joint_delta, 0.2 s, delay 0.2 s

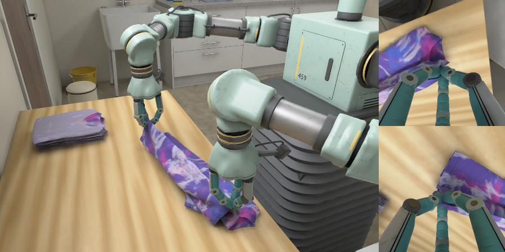R joints 97 28 -96 82 -117 109 97, 563 -155 82, -3 -1 -100, -20 98 0, 1, tips 0 -5 147, 8 5 146, -9 6 146. L joints 87 45 -79 101 -130 125 114, 484 240 82, -9 -2 -100, -19 98 0, 0, tips 0 6 148, 8 -7 147, -7 -1 146. Torso joints 263. Base. Camera 731 632 509, -31 -82 -49, -93 36 0

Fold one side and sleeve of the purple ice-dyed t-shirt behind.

R468428477336511489412522t500523485i474484479m527484479 L486447462330519483393525t500476484i473518478m526512480
